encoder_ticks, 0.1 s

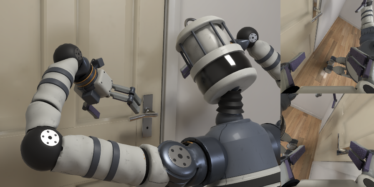R joints 145 62 115 111 134 81 -38, 320 -126 1131, 24 71 -66, 89 10 43, 120. L joints 156 75 92 113 146 82 -3, 303 183 1081, 11 -73 -67, -86 -41 30, 120. Torso joints 375. Camera -716 901 1335, 78 -61 -16, -61 -79 3
3692,2750,3360,3312,3572,2969,1621,120,3823,2906,3100,3338,3705,2984,2014,120,375

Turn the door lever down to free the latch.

3690,2760,3361,3311,3577,2975,1613,120,3800,2862,3138,3330,3673,2980,2012,88,375
